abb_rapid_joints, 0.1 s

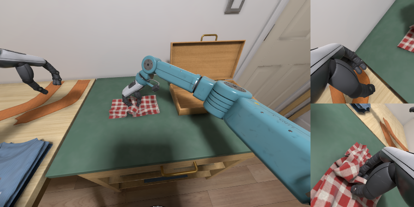R joints 96 5 -74 57 99 -70 -46, 608 57 16, -1 0 -100, -3 100 0, 17, tips 15 26 125, 21 57 126, 4 59 125. L joints 107 66 -64 103 82 -81 22, 582 329 174, 0 0 -100, -97 26 0, 38, tips 15 -20 124, 21 -74 125, 4 -73 126. Torso joints 141. Base. Head -7 45. Camera 227 -10 393, 71 -9 -70, -12 -99 0
T_ROB_R: MoveAbsJ [96.4,5.0,-73.9,56.5,98.8,-69.5,-45.7], vmax, fine, tool0;
T_ROB_R: g_MoveTo 16.9;
T_ROB_R: Set_thumb [15.2,26.1,124.7];
T_ROB_R: Set_index [21.4,56.6,125.7];
T_ROB_R: Set_middle [4.2,59.3,125.3];
T_ROB_L: MoveAbsJ [106.8,66.1,-63.8,103.3,82.1,-80.6,21.6], vmax, fine, tool0;
T_ROB_L: g_MoveTo 38.1;
T_ROB_L: Set_thumb [15.3,-20.4,124.3];
T_ROB_L: Set_index [20.6,-73.8,125.2];
T_ROB_L: Set_middle [4.3,-73.4,125.6];
Set_torso [140.6];
Set_base [0.0,0.0,0.0];
Set_head [-7.0,44.7];

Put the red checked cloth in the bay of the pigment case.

T_ROB_R: MoveAbsJ [96.2,5.0,-74.0,56.3,98.7,-69.5,-45.9], vmax, fine, tool0;
T_ROB_R: g_MoveTo 5.5;
T_ROB_R: Set_thumb [15.2,32.7,124.7];
T_ROB_R: Set_index [21.3,51.4,125.4];
T_ROB_R: Set_middle [4.2,54.2,125.2];
T_ROB_L: MoveAbsJ [106.8,66.0,-63.8,103.2,82.1,-80.6,21.6], vmax, fine, tool0;
T_ROB_L: g_MoveTo 38.2;
T_ROB_L: Set_thumb [15.5,-20.4,124.9];
T_ROB_L: Set_index [20.7,-73.7,125.2];
T_ROB_L: Set_middle [4.3,-73.3,125.6];
Set_base [0.0,-0.1,0.0];
Set_head [-6.8,44.7];
